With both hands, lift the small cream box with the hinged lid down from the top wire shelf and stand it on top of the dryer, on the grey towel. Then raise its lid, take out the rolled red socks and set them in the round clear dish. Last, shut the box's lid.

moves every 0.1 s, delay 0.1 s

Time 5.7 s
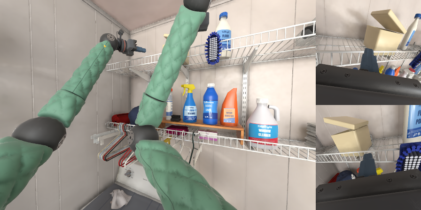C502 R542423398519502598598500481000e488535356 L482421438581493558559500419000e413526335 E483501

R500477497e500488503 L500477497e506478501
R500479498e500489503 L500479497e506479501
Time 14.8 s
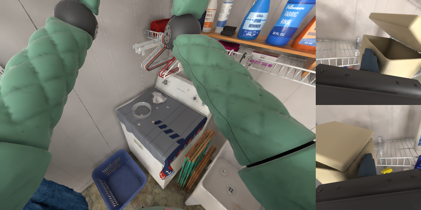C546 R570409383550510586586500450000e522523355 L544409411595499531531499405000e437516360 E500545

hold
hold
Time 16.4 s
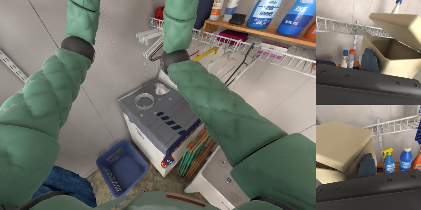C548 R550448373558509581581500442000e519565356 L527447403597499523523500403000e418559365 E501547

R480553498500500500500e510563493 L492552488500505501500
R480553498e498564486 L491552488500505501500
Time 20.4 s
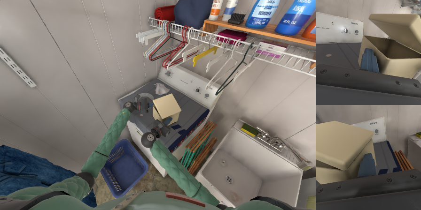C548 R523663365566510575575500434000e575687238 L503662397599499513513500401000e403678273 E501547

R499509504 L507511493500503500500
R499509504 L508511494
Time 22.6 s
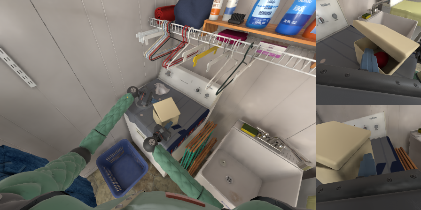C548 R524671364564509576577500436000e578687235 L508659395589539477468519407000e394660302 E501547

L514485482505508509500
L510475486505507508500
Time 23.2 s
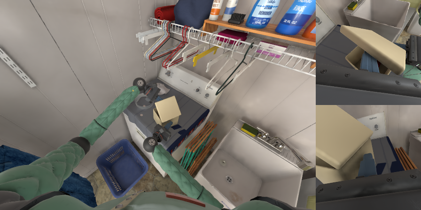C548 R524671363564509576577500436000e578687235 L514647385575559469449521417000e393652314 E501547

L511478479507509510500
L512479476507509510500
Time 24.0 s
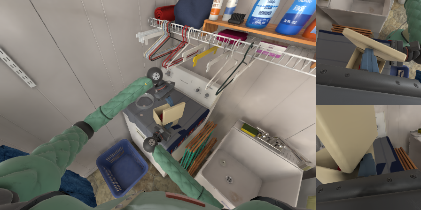C548 R524671363564509576576500436000e578687234 L524635365545583469425517436000e399639330 E501547

R501499498 L498517512507508513500e499467527
L490527530508507514539e495459529
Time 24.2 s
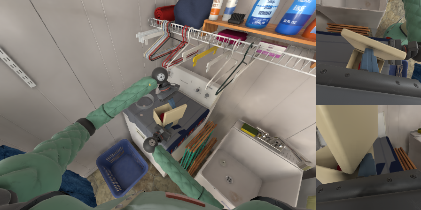C548 R524671363564509576577500436000e578687234 L525637365536589470420513441011e399633336 E501547

L486528533507506513500e499470521
L488526525506506511538
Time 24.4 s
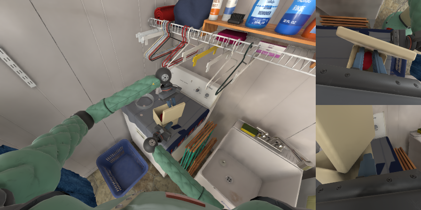C548 R524671363564509576576500436000e578687234 L522644373525593474416507446042e398626340 E501547

L490522516506505508500
L490519510505503506520
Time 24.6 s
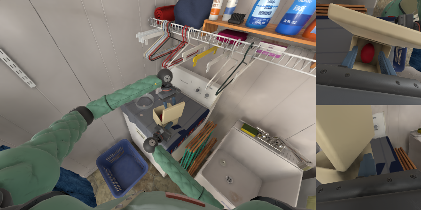C548 R524671363564509576576500436000e578687233 L521648376518595476414504449063e398624341 E501547

L492515506504502504500
L494511505503502503500
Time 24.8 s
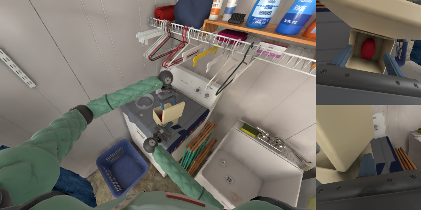C548 R524671362564509576577500436000e578687233 L518654379512597480412501452083e397623341 E501547

L497505502
hold
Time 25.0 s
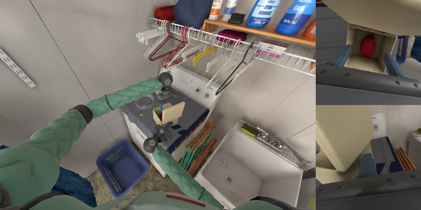C548 R524671363564509576577500436000e578687234 L517656380510598481412500453083e397623342 E501547

hold
hold
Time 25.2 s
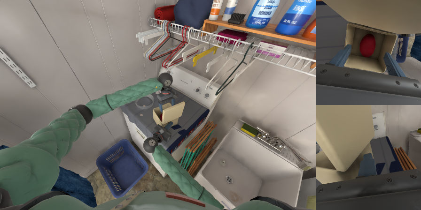C548 R524671363564509576577500436000e578687234 L517656380510598481412501453083e397623341 E501547

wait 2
R502499499 L502498499
hold
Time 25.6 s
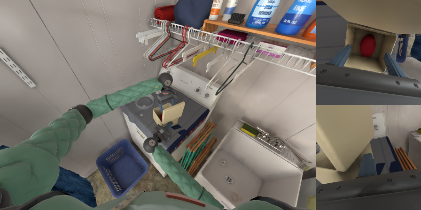C548 R525671363564509576577500436000e579687234 L517656381510598481412501453083e398623342 E501547

hold
hold
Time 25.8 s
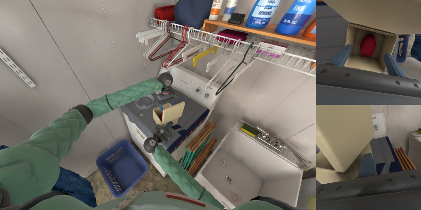C548 R525671363564509576577500436000e579687234 L517656381510598481412501453083e398623342 E501547

L497507504500500501504
L494517509500499501507
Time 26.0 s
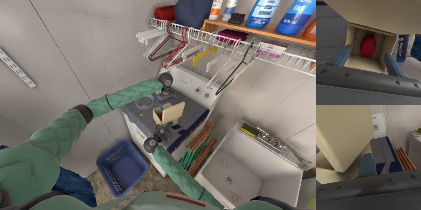C548 R525671363564509576577500436000e579687234 L516657381510598481412500453083e397623342 E501547

L494527508501498500500
L495535505501498500500
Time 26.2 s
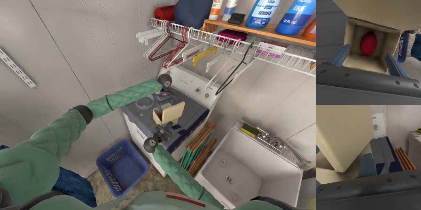C548 R525671363564509576577500436000e579687234 L515663384510598482412500452090e397624340 E501547

L499539499e505516491
L503539495e507518490
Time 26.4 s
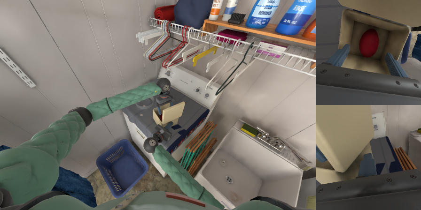C548 R525671363564509576577500436000e579687233 L514669384510598482413500451090e396626339 E501547

L504535493
L503530494
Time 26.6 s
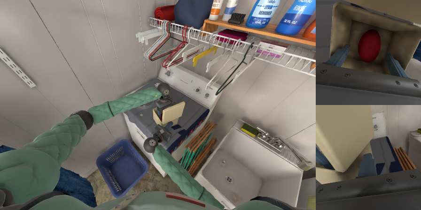C548 R525671363564509576577500436000e579687233 L515680383510598482413500451090e398631336 E501547

L502524495
L502519496
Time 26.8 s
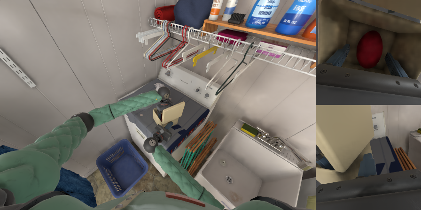C548 R525671363564509576577500436000e579687234 L516686382510598482413500451090e398633335 E501547

L501509498
hold
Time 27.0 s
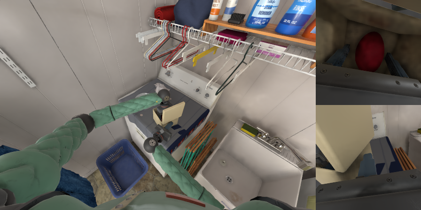C548 R525671363564509576577500436000e579687234 L516688382510598482413500451090e398633334 E501547

hold
L501499499500500501460
L501499499500500501460
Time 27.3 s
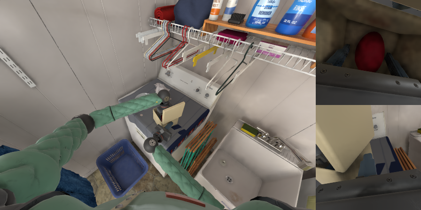C548 R525671363564509576577500436000e579687234 L516688382510598482413500451090e399634334 E501547

L501498499500500500460
L500498499500500500478
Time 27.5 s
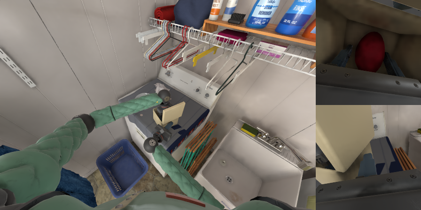C548 R525671363564509576577500436000e579687234 L516689382510598482413500451067e399634334 E501547

hold
hold
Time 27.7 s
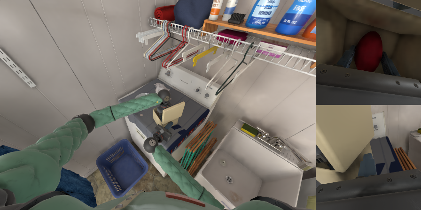C548 R525671363564509576577500436000e579687234 L516688382510598482413500451061e398634334 E501547

hold
hold
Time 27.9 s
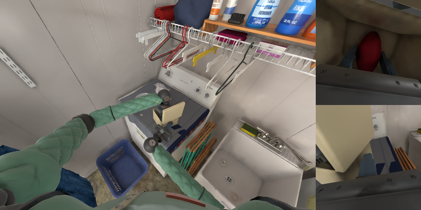C548 R525671363564509576577500436000e579687234 L516688382510598482413499451053e399634334 E501547

hold
hold
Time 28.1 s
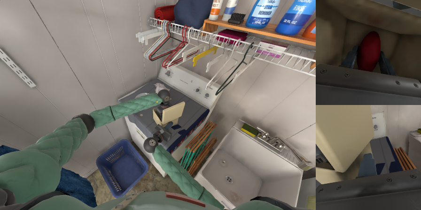C548 R525671363564509576577500436000e579687234 L516688382510598482413499451050e398634334 E501547

hold
L501489500
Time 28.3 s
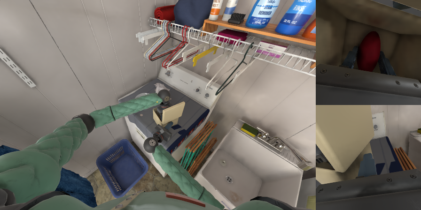C548 R525671363564509576577500436000e579687234 L516688382510598482413499451050e398634334 E501547

L500479500
L499469501
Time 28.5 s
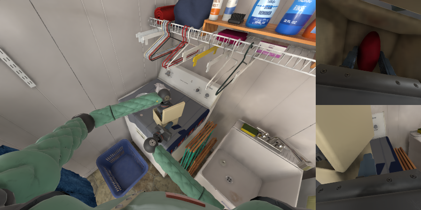C548 R525671363564509576577500436000e579687234 L516684382510598482413500451050e398632335 E501547

L499465501e500491507
L499460501
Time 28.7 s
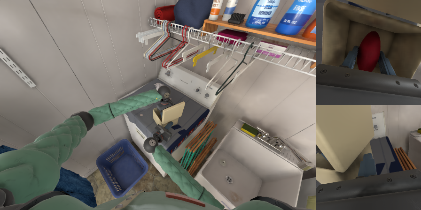C548 R525671363564509576577500436000e579687234 L515679382510598482413500451050e398631336 E501547

L500458501
L499454502
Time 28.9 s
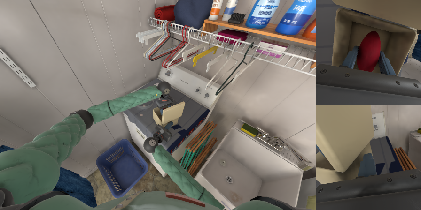C548 R525671363564509576577500436000e579687234 L515668383510598482413500451050e397627339 E501547

L497455504
L488465515501500500500
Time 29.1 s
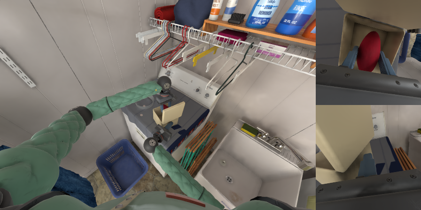C548 R525671363564509576577500436000e579687234 L515661384510598482413500451050e397625340 E501547

L478479526502500500500e491487504
L472493534502500499500e489491501
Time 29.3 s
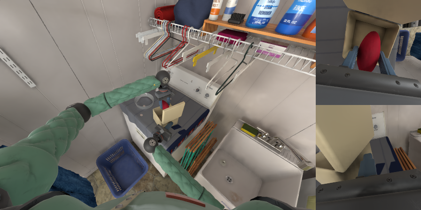C548 R525671363564509576577500436000e578687234 L510654390510598484413500451050e394620342 E501547

L469502536503500499500e488492500
L468505537503500500500e489492500
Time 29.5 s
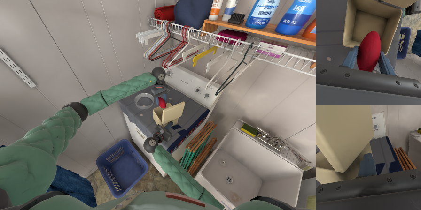C548 R525671363564509576577500436000e579687234 L503655398511598485413502451050e391618342 E501547

L469505536503500500500
L469506537503500500500
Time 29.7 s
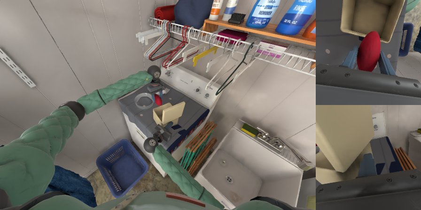C548 R525671363564509576577500436000e579687233 L498656404511598486413503452050e390617342 E501547

L470507535503500500500
L468507536503500500500
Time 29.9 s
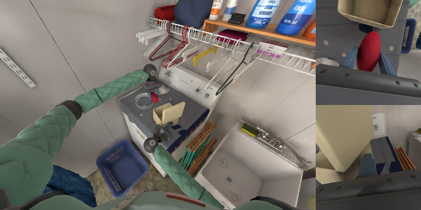C548 R525671362564509576577500436000e579687233 L492658412511599488413504452050e387615342 E501547

L469506535503500500500
L469505535503500500500
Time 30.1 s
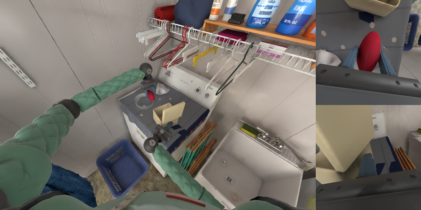C548 R525671362564509576577500436000e579687233 L483660422511599490413505452050e384612342 E501547

L472503532503500499500
L478501524503500500500
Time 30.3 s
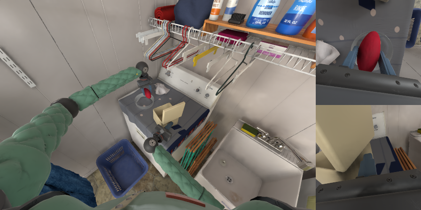C548 R525671362564509576577500436000e579687233 L477661429512599492413507452050e383611342 E501547

L485500516
L493499507
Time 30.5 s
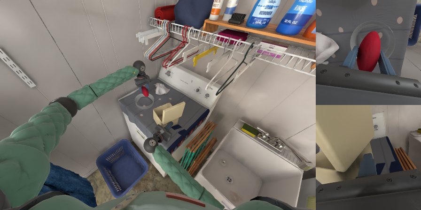C548 R525671362564509576577500436000e579687233 L474661433512599493413507452050e383610342 E501547

hold
L501498499
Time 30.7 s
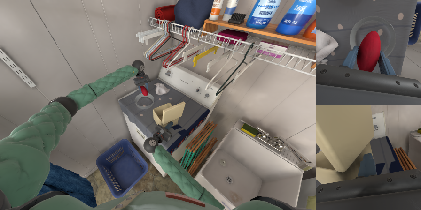C548 R525671362564509576577500436000e579687233 L472661434511599494413507452050e383609342 E501547

hold
L501500498
L502506496e507508499
